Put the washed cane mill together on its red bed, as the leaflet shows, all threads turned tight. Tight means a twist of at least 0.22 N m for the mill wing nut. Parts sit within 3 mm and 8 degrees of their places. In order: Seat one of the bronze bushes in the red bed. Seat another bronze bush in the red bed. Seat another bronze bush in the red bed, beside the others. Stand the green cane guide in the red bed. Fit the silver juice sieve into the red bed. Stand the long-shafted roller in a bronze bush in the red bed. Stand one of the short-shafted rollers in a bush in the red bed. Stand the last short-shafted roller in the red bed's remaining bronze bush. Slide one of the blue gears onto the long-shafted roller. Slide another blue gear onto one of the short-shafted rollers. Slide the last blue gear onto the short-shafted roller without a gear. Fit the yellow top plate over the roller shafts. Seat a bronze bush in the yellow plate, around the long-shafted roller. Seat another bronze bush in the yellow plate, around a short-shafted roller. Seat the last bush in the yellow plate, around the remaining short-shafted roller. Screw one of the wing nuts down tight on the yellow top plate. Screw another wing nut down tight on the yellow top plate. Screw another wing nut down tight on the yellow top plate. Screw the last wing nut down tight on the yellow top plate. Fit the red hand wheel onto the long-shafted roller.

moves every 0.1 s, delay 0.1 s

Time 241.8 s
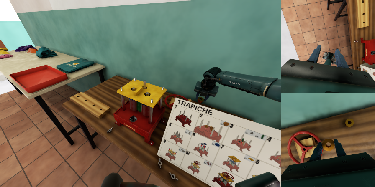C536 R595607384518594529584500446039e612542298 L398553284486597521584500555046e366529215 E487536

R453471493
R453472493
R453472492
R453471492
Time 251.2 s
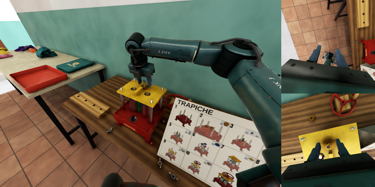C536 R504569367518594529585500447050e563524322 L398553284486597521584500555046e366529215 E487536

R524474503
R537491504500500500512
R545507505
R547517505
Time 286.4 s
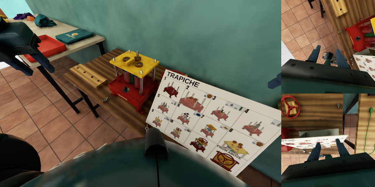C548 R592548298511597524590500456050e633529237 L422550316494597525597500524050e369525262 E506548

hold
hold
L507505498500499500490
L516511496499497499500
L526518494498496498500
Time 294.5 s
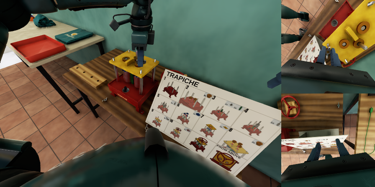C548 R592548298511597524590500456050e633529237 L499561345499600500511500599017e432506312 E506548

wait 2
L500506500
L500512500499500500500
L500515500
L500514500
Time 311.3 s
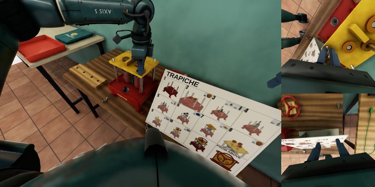C548 R592548298511597524590500456050e633529237 L499572345500600499530501595016e431512314 E506548

L499500501500555500500
L499500501500555500500
L499500501500555500500e500506502
L499500501500555500500
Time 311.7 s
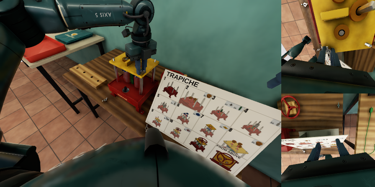C548 R592548299511597524590500456050e633529237 L499572345500600499591501542016e430516315 E506548

L499500501500555500500
L499500501500555500500
L500500501500555500500
L500500501500556500500e500504501
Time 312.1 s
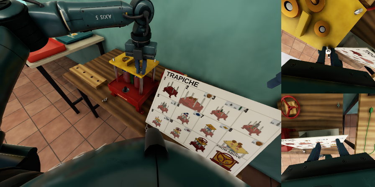C548 R592548298511597524590500456050e633529237 L499572345499600499593500462016e430519316 E506548

L500500501500552499500
L500500501500533499500
L500500501500512500500
hold
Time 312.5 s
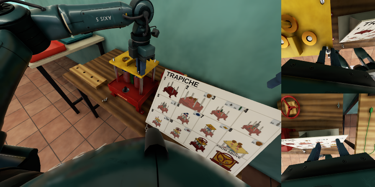C548 R592548299511597524590500456050e633529237 L499572345500600499555499416016e430521317 E506548

hold
L500500501500499500536
hold
hold
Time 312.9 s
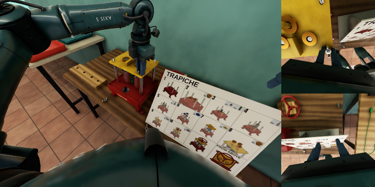C548 R592548298511597524590500456050e633529237 L499572345500600499555499416024e430521317 E506548

hold
hold
hold
L500500500500488500500
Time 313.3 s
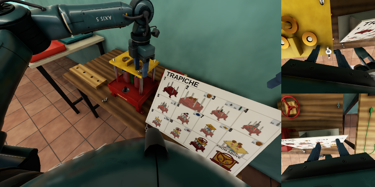C548 R592548298511597524590500456050e633529237 L499572345500600499555499417052e430521317 E506548

L500500500500466500500
L500500500500450500500
L500500500500445500500e501491498
L500500500500445500500
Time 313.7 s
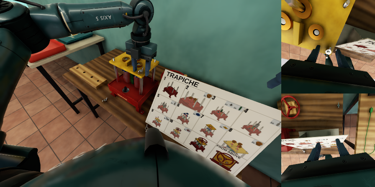C548 R592548298511597524590500456050e633529237 L499572346500600499590500456052e430520316 E506548

L500500499500444500500
L500500499500445500500
L500500500500445500500
L500500500500445500500e502490497
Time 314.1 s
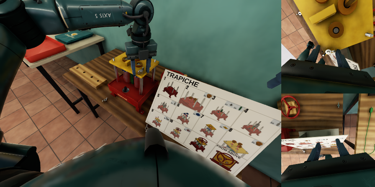C548 R592548298511597524590500456050e633529237 L499572345500600499593501537052e430516316 E506548

L500500500500444500500
L500500500500444500500
L500500500499445500500
L500500500499445500500
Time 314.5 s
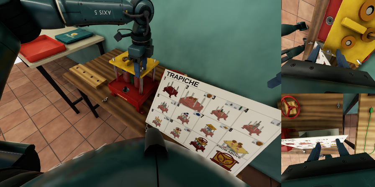C548 R592548298511597524590500456050e633529237 L499572345500600499536501593052e431513314 E506548

L500500500500444500500e502489496
L500500499500444501500
L500500499500444501500
L500500500500445500500
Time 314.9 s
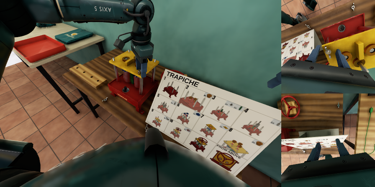C548 R592548298511597524590500456050e633529237 L499572345499600499455501589052e432509313 E506548

L500500500500445500500
L500500500500445500500e505487495
L500500500500444500500
L500500500500445500500
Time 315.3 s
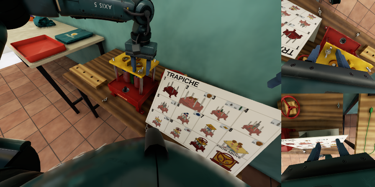C548 R592548299511597524590500456050e633529237 L499572345500600499404500528052e433505311 E506548

L500500500500445500500
L500500500500444501500
L501500500499444500500e509487493
L500500500500445500500
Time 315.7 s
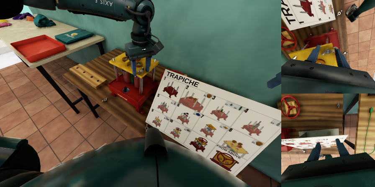C548 R592548298511597524590500456050e633529237 L499572345499600499414499448052e435500309 E506548

L500500500500444500500
L500500500500444500500
L500500501500444500500
L500500500499458501460
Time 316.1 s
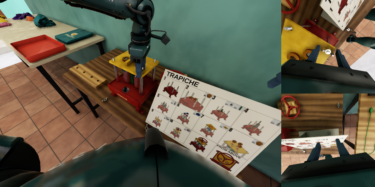C548 R592548298511597524590500456050e633529237 L499572345500600499481499402052e439494306 E506548

L500500500499479500460
L500500500500495500460
hold
hold
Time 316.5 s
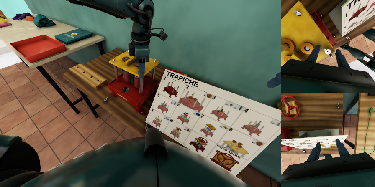C548 R592548298511597524590500456050e633529237 L499572345500600499509499400052e441492304 E506548

L500500500500500500500
L500500500500500500463
hold
hold
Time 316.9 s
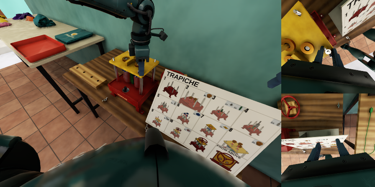C548 R592548298511597524590500456050e633529237 L499572345500600499509499400022e441492304 E506548

hold
hold
hold
L500500500500512500500
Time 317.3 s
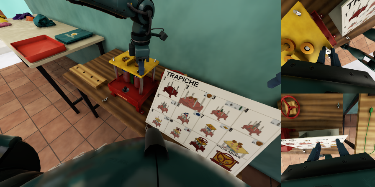C548 R592548298511597524590500456050e633529237 L499572345500600499509499400016e441492304 E506548

L500500500500535500500
L500500500500551500500
L500500500500556500500
L499500500500555500500
